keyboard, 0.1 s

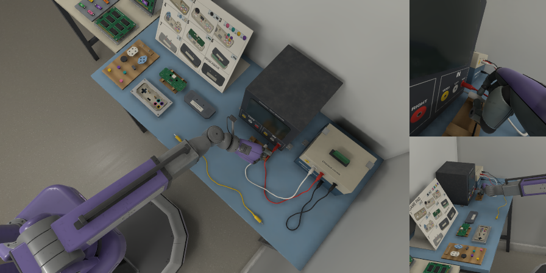R 210 1020 269, 58 80 14, 71 -42 -56, 0, tips 18 37 104, 19 58 104, 7 32 73, -8 29 66, -17 31 59. Base. Camera 1056, -2 95 30, 100 2 0

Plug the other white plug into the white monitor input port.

> w1
